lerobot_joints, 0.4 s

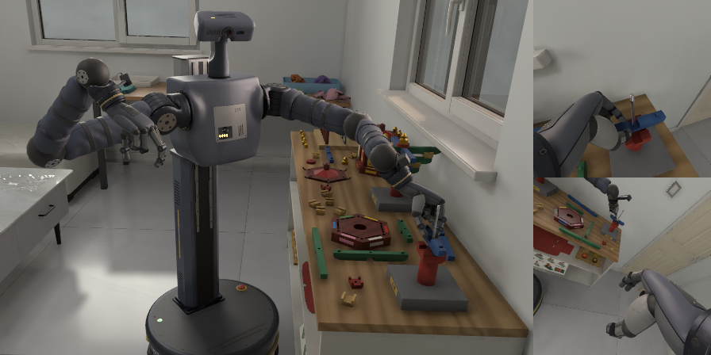R joints -18 76 63 121 108 -98 -6, 341 -401 333, 0 0 -100, 82 57 0, 73, tips 15 3 124, 24 91 126, 6 91 126, -10 40 66, -22 39 59. L joints 82 19 -83 59 38 -70 112, 790 154 164, 41 -27 -87, -58 -81 -3, 5, tips 16 -32 124, 16 -60 125, 7 -45 63, -10 -43 56, -22 -42 51. Torso joints 618. Base. Camera 1364 -833 694, -73 58 -35, 61 79 3
{"right_j1.pos": -17.7, "right_j2.pos": 75.9, "right_j3.pos": 62.9, "right_j4.pos": 120.7, "right_j5.pos": 107.6, "right_j6.pos": -98.1, "right_j7.pos": -6.2, "right_grip.pos": 76, "right_thumb_x.pos": 15.2, "right_thumb_y.pos": 3.0, "right_thumb_z.pos": 124.3, "right_index_x.pos": 23.8, "right_index_y.pos": 90.7, "right_index_z.pos": 125.7, "right_middle_x.pos": 6.2, "right_middle_y.pos": 90.7, "right_middle_z.pos": 125.6, "right_ring_x.pos": -10.0, "right_ring_y.pos": 40.3, "right_ring_z.pos": 65.8, "right_little_x.pos": -21.7, "right_little_y.pos": 39.2, "right_little_z.pos": 59.3, "left_j1.pos": 82.2, "left_j2.pos": 18.6, "left_j3.pos": -83.1, "left_j4.pos": 58.7, "left_j5.pos": 37.9, "left_j6.pos": -69.6, "left_j7.pos": 111.8, "left_grip.pos": 5, "left_thumb_x.pos": 15.6, "left_thumb_y.pos": -32.5, "left_thumb_z.pos": 123.9, "left_index_x.pos": 15.6, "left_index_y.pos": -60.3, "left_index_z.pos": 125.1, "left_middle_x.pos": 6.6, "left_middle_y.pos": -44.7, "left_middle_z.pos": 62.5, "left_ring_x.pos": -10.2, "left_ring_y.pos": -42.9, "left_ring_z.pos": 55.6, "left_little_x.pos": -22.0, "left_little_y.pos": -42.2, "left_little_z.pos": 50.9, "t1.pos": 618.2, "forward.pos": 0.0, "left.pos": 0.0, "turn_left.pos": 0.0}

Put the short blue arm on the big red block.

{"right_j1.pos": -17.6, "right_j2.pos": 75.9, "right_j3.pos": 63.0, "right_j4.pos": 120.6, "right_j5.pos": 107.6, "right_j6.pos": -98.1, "right_j7.pos": -6.2, "right_grip.pos": 76, "right_thumb_x.pos": 15.3, "right_thumb_y.pos": 2.3, "right_thumb_z.pos": 124.3, "right_index_x.pos": 23.8, "right_index_y.pos": 90.9, "right_index_z.pos": 125.7, "right_middle_x.pos": 6.2, "right_middle_y.pos": 90.8, "right_middle_z.pos": 125.7, "right_ring_x.pos": -10.0, "right_ring_y.pos": 40.2, "right_ring_z.pos": 65.8, "right_little_x.pos": -21.3, "right_little_y.pos": 38.8, "right_little_z.pos": 59.0, "left_j1.pos": 81.2, "left_j2.pos": 18.6, "left_j3.pos": -83.9, "left_j4.pos": 58.4, "left_j5.pos": 37.2, "left_j6.pos": -68.3, "left_j7.pos": 112.9, "left_grip.pos": 0, "left_thumb_x.pos": 17.0, "left_thumb_y.pos": -45.0, "left_thumb_z.pos": 120.3, "left_index_x.pos": 17.5, "left_index_y.pos": -48.3, "left_index_z.pos": 121.2, "left_middle_x.pos": 6.5, "left_middle_y.pos": -44.9, "left_middle_z.pos": 63.2, "left_ring_x.pos": -10.3, "left_ring_y.pos": -43.1, "left_ring_z.pos": 55.2, "left_little_x.pos": -21.6, "left_little_y.pos": -42.3, "left_little_z.pos": 51.1, "t1.pos": 617.9, "forward.pos": 0.0, "left.pos": 0.0, "turn_left.pos": 0.0}
